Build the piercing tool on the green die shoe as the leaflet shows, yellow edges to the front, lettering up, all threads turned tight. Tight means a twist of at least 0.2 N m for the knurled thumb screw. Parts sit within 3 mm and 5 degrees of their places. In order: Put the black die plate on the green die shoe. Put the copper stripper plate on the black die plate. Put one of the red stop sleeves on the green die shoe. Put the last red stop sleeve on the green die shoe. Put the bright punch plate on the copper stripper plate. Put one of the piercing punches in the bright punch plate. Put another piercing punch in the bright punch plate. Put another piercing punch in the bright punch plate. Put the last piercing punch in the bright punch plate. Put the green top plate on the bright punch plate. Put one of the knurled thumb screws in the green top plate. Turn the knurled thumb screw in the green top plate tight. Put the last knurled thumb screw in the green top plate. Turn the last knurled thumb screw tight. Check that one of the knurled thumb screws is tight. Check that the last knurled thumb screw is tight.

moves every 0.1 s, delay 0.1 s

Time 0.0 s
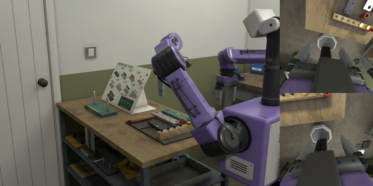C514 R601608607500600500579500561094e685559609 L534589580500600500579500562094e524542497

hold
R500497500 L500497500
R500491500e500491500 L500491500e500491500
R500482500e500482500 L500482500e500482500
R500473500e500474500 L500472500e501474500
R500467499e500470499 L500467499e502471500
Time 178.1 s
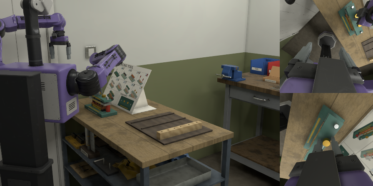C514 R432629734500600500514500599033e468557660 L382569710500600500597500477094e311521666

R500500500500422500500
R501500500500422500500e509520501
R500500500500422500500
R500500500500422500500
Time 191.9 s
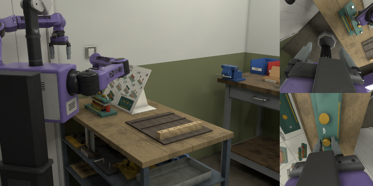C514 R432630734500600500425500434033e474574661 L382569710500600500597500477094e311521666

hold
hold
R500500500500524500467
R500500500500549500500e499490499
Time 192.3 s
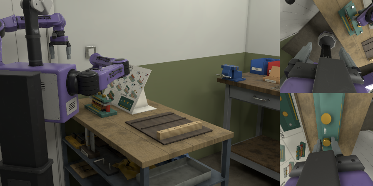C514 R432630734500600500427500431033e474574661 L382569710500600500597500477094e311521666

R500500500500570500500
R500500500500579500500e497483499
R500500500500581500500
R500500500500582500500e496484499
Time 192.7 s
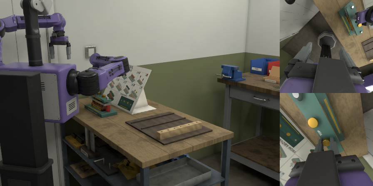C514 R432630734500600500401500484025e474570661 L382569710500600500597500477094e311521666

R500500500500582500500
R499500500499583500500
R499500500499583500500
R499500500499583500500e490481499
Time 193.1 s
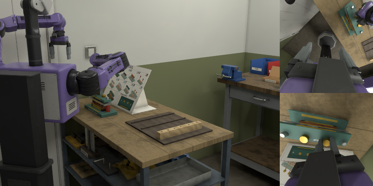C514 R433630734500600501425500567025e472565660 L382569710500600500597500477094e311521666

R499500500499583500500
R499500500499583500500
R499500500499583500500e487482499
R499500500499583500500
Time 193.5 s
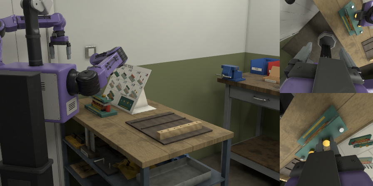C514 R433630734500600501506499600025e469558660 L382569710500600500597500477094e311521666

R499500501499583500500
R499500501499583500500e484485500
R499500501499582501500
R499500501499582501500
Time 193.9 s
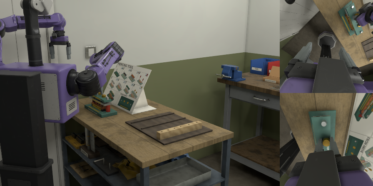C514 R433630733500600501581499558025e465552659 L382568710500600500597500477094e311521666

R499500501500582501500
R499500501500583501500e479485499
R499500501500583500500
R499500501500583500500
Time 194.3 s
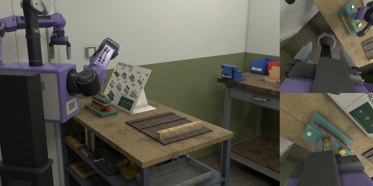C514 R433630733500600500596500474025e459547659 L382569710500600500597500477094e311521666

R499500501500583500500e477489499
R500500501500579500500
R500500501499558500500
R500500501499534500500
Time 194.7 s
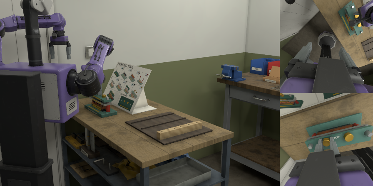C514 R432630734500600501540501408025e452543658 L382569710500600500597500477094e311521666

hold
hold
hold
hold
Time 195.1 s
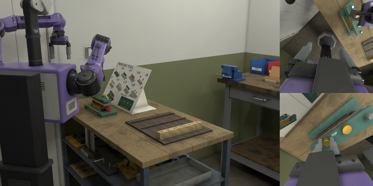C514 R432630734500600501511501401025e449542658 L382569710500600500597500477094e311521666

R500500500499475499510
R500500500499451499508
R500500500499432500500
R500500500500424500500e523512502
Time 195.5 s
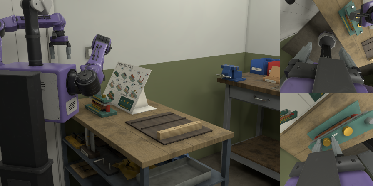C514 R432630734500600500522500402034e451543658 L382569710500600500597500477094e311521666

R500499500500422500500
R500500500500421500500
R500500500500421500500e521515502
R500500500500421500500
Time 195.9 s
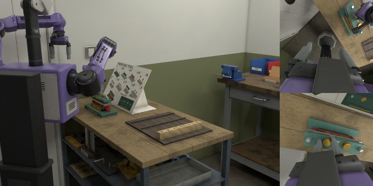C514 R432630734500600500590500457033e457547659 L382569710500600500597500477094e311521666

R500500500500421500500
R501500500500421500500e519518501
R501500500500421500500
R501500500500421500500
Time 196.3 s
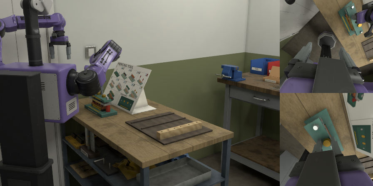C514 R432630734500600500592500540033e463551659 L382569710500600500597500477094e311521666

R500500500500421500500e515519501
R500500500500421500500
R500500500500421500500
R501500500500421500500e511519501
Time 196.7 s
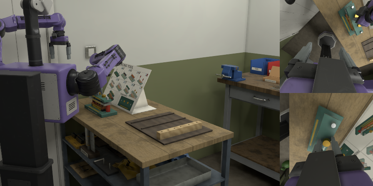C514 R432630734500600500530500596033e468557660 L382569710500600500597500477094e311521666

R500500500500421500500
R500500500500421500500
R500500500500421500500e507518501
R500500500500421500500
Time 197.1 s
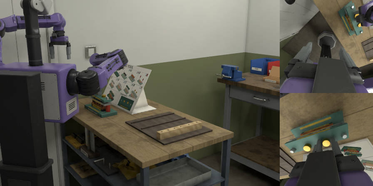C514 R432630734500600500457500590033e471563660 L382569710500600500597500477094e311521666

R500500500500421500500e507520500
R501499500500421500500
R500500500500421501500
R500500500500421501500e505518499
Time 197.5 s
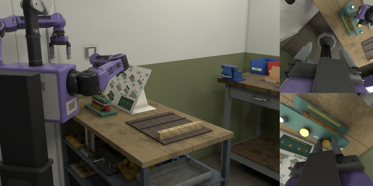C514 R432630734500600500404500526033e473569661 L382569710500600500597500477094e311521666

R500500500500421500500
R500500500500425500500e502519501
R500500500500444500500
hold
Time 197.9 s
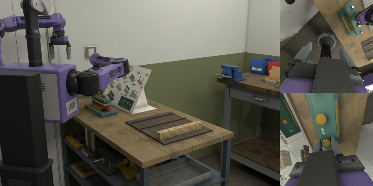C514 R432630734500600500423500437033e474574661 L382569710500600500597500477094e311521666

hold
hold
hold
hold
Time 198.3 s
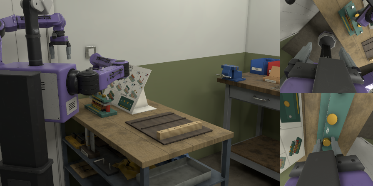C514 R432630734500600500443500418033e474576661 L382569710500600500597500477094e311520666

R500500500500524500467
R500500500500548500500
R501500500500569500500e500485498
R501500500500577500500
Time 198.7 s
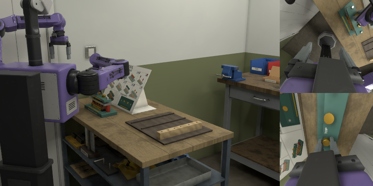C514 R432630734500600500435500424025e474574661 L382569710500600500597500477094e311520666

R500500500500580500500e498483498
R500500499500581500500
R500500499499582500500e495484500
R500500499499582500500
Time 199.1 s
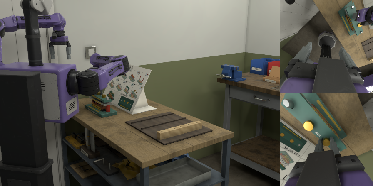C514 R432630734500600501400500506025e474569660 L382569710500600500597500477094e311521666

R499500499499581500500
R499500500499581500500e491482500
R499500500499581500500
R499500500499582500500
